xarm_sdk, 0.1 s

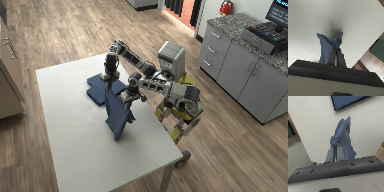R 422 -183 1046, 24 7 -97, -97 -4 -24, 7. L 412 17 1045, 24 -5 -97, 97 5 24, 5. Base. Camera 814 678 1937, -43 -55 -72, -80 59 3
right.set_servo_cartesian([422.0, -183.1, 1046.0, -166.0, 3.4, -86.8])
right.set_gripper_position(56)
left.set_servo_cartesian([411.9, 17.4, 1045.2, 166.2, 3.3, 92.0])
left.set_gripper_position(39)
base.move(0.0, 0.0, 0.0)

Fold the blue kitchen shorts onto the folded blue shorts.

right.set_servo_cartesian([421.8, -184.6, 1054.8, -165.2, 2.8, -86.6])
right.set_gripper_position(55)
left.set_servo_cartesian([412.4, 19.1, 1054.4, 165.3, 3.1, 92.0])
left.set_gripper_position(0)
